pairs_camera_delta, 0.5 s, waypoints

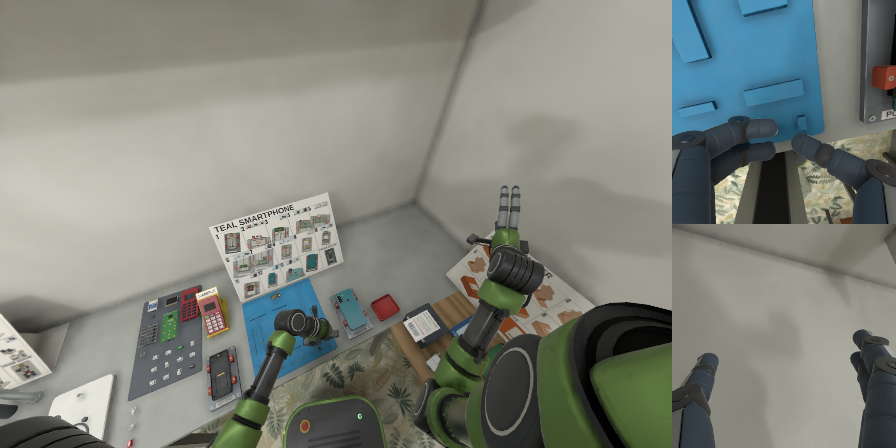R 470 -40 628, 34 -81 48, -34 -58 -74, 126, tips 0 -75 146, 12 74 147, -12 74 147. L -54 433 835, 5 67 74, 99 -13 6, 12, tips 0 15 129, 12 -14 130, -12 -14 130. Base. Camera 1707, 0 -68 -73

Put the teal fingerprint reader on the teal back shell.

R: position x=+0 y=+0 z=+1 rotation rx=-0.1 ry=+0.0 rz=+0.0 thumb thumb_x=+0 thumb_y=+0 thumb_z=+0 index index_x=+0 index_y=+0 index_z=+0 middle middle_x=+0 middle_y=+0 middle_z=+0 | L: position x=-9 y=+27 z=-7 rotation rx=-0.1 ry=+3.1 rz=+0.7 grip=+1 thumb thumb_x=+0 thumb_y=+0 thumb_z=+0 index index_x=+0 index_y=+0 index_z=+0 | base forward=+0 left=+0 turn_left=+0.0
